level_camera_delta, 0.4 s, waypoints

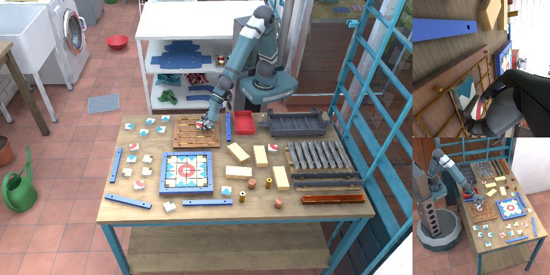R -24 1027 1148, -65 75 6, 5 12 -99, 22, tips 15 20 124, 14 71 125, 6 44 64. Base. Camera 1067, 0 70 72, 100 0 0

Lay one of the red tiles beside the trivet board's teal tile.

R500504501500500500485t500503500i501496499m500500500
